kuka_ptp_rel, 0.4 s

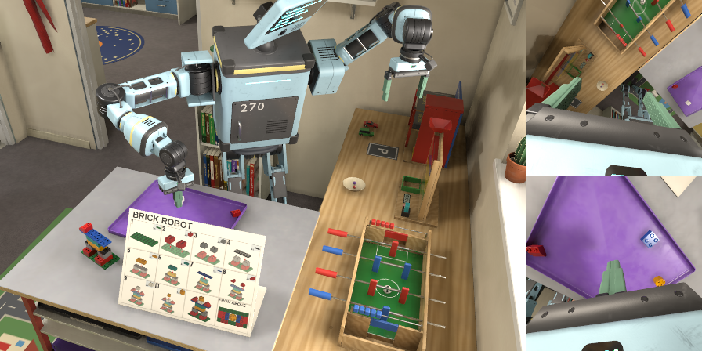R joints 112 74 -114 117 -97 74 24, 385 -381 123, 0 -1 -100, 35 -94 1, 0. L joints -12 143 39 76 134 -98 20, 473 353 513, 0 0 -100, 0 -100 0, 110. Torso joints 481. Base. Camera 1686 -426 1175, -78 21 -59, 24 97 3

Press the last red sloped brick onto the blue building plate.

R: PTP_REL {A1 -3.85, A2 -12.73, A3 0.76, A4 5.39, A5 -3.89, A6 -1.28, A7 25.04}
R: GRIP(0.2)
L: PTP_REL {A1 0.17, A2 0.00, A3 0.05, A4 -0.07, A5 0.00, A6 -0.12, A7 -0.01}
